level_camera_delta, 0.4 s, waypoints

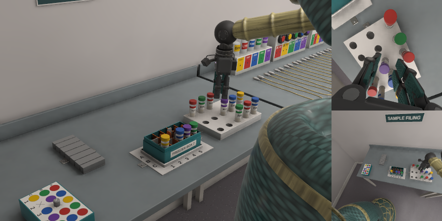R 226 544 1276, 0 100 -1, 4 1 100, 38. Base. Camera 669, 1 44 90, 100 -3 0

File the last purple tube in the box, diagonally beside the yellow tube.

R499523499500500500500 B500500500
